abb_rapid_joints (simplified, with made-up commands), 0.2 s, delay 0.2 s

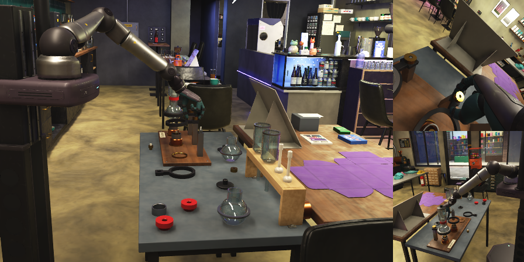R joints -83 75 -45 76 46 16 18, 466 500 154, 1 1 -100, 96 29 1, 37, tips 16 24 125, 25 72 126, 8 81 128, -10 40 66, -21 39 60. Torso joints 824. Base. Camera 596 -1230 544, -6 96 -26, 100 7 3
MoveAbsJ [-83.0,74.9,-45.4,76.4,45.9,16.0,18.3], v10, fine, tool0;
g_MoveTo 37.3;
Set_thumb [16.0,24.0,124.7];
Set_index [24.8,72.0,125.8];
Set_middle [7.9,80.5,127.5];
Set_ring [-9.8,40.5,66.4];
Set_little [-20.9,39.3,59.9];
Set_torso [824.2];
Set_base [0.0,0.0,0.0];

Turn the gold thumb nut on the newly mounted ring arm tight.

MoveAbsJ [-78.5,77.4,-46.4,70.4,46.6,19.2,17.0], v150, fine, tool0;
g_MoveTo 30.0;
Set_thumb [15.4,23.5,124.7];
Set_index [23.0,67.8,125.1];
Set_middle [6.1,69.0,125.2];
Set_little [-20.6,39.4,60.0];
Set_base [-0.1,-0.5,-0.1];
